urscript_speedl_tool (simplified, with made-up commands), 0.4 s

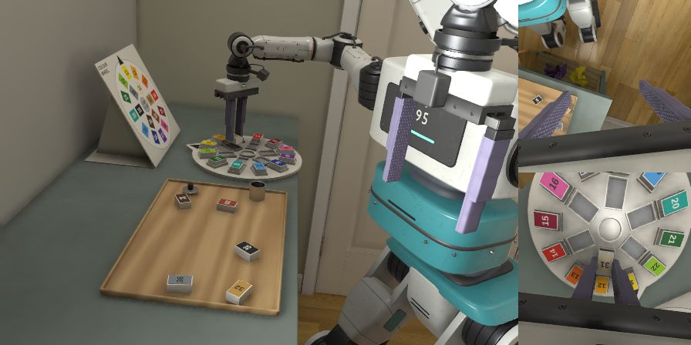R -31 496 1344, 0 100 0, -69 0 -72, 26. L 237 266 554, 0 100 0, 41 0 -91, 128. Base. Camera 551, 3 41 91, 100 -8 0

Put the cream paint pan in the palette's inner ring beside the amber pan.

right: speedl(in_tool([-0.002, 0.001, 0.014, 0.00, 0.00, 0.00]), a=5)
right: rq_move(211)
left: speedl(in_tool([0.000, 0.000, 0.000, 0.00, 0.00, 0.00]), a=5)
left: rq_move(0)
set_base([0.000, 0.000, 0.000])
